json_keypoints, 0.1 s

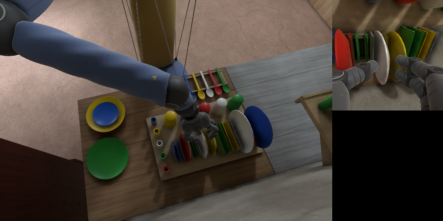R 836 -85 149, 26 32 -91, 1 94 34, 34, tips 0 -31 176, 15 25 177, -15 27 177. Base. Camera 984 -314 927, -37 14 -92, 33 94 1
{"arm": {"points": [804.5, -123.9, 257.8, 835.6, -110.6, 139.6, 836.3, -59.9, 157.7], "thumb": [0.0, -30.6, 176.2], "index": [15.2, 25.1, 176.8], "middle": [-15.2, 26.5, 177.2]}, "base": [0.0, 0.0, 0.000]}

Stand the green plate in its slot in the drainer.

{"arm": {"points": [804.8, -121.8, 257.3, 835.9, -112.0, 137.8, 836.7, -54.4, 158.5], "thumb": [0.0, -31.0, 176.1], "index": [15.2, 33.1, 177.8], "middle": [-15.2, 32.5, 178.2]}, "base": [-0.1, 0.0, 0.000]}
